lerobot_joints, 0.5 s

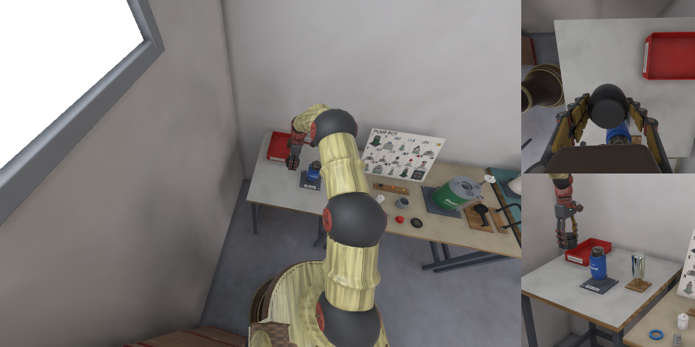R joints -1 47 27 63 -1 44 -78, 739 6 980, -1 -1 -100, 98 -18 -1, 72. Torso joints 424. Camera 53 193 1903, 55 0 -83, 0 -100 0
{"j1.pos": -0.6, "j2.pos": 47.0, "j3.pos": 26.6, "j4.pos": 62.7, "j5.pos": -0.8, "j6.pos": 44.2, "j7.pos": -78.2, "grip.pos": 55, "t1.pos": 424.1}

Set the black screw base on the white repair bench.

{"j1.pos": -2.9, "j2.pos": 59.6, "j3.pos": 27.1, "j4.pos": 55.2, "j5.pos": -0.3, "j6.pos": 38.3, "j7.pos": -59.2, "grip.pos": 46, "t1.pos": 424.1}
